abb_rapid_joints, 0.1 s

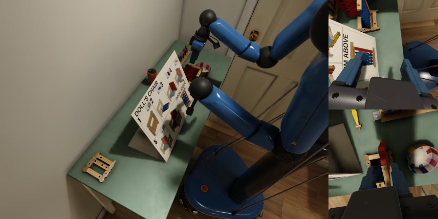R joints -13 12 102 2 -109 1, 503 -115 167, 8 5 -100, 20 -98 -3, 32. L joints 3 -21 126 39 -95 -90, 338 89 171, 16 -62 -76, -98 0 -21, 74. Torso joints 839. Base. Camera 151 667 784, 34 -52 -79, -79 -61 6
T_ROB_R: MoveAbsJ [-12.5,11.6,102.2,1.6,-108.6,1.4], vmax, fine, tool0;
T_ROB_R: g_MoveTo 31.6;
T_ROB_L: MoveAbsJ [3.2,-20.7,126.5,39.3,-94.7,-90.1], vmax, fine, tool0;
T_ROB_L: g_MoveTo 74.0;
Set_torso [839.1];
Set_base [0.0,0.0,0.0];

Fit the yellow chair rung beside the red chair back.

T_ROB_R: MoveAbsJ [-12.1,15.8,95.6,2.4,-100.5,2.7], vmax, fine, tool0;
T_ROB_L: MoveAbsJ [3.2,-20.6,126.4,39.3,-94.8,-90.1], vmax, fine, tool0;
